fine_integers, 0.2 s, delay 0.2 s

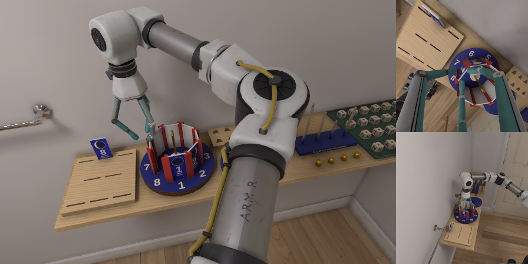R 662 -225 155, 5 -2 -100, 3 -100 2, 31, tips 0 -23 199, 18 11 200, -19 11 200. Base. Camera 101 -262 592, 75 -17 -64, -27 -96 -7
66174,-22514,15540,31224,426,827,3080,0,-2269,19939,1830,1067,19958,-1865,1074,19976,0,0,0

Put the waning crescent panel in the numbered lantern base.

71186,-14453,14783,28607,11800,1086,3218,0,-2238,19939,1923,1100,19955,-1974,1112,19973,2,-3,-1
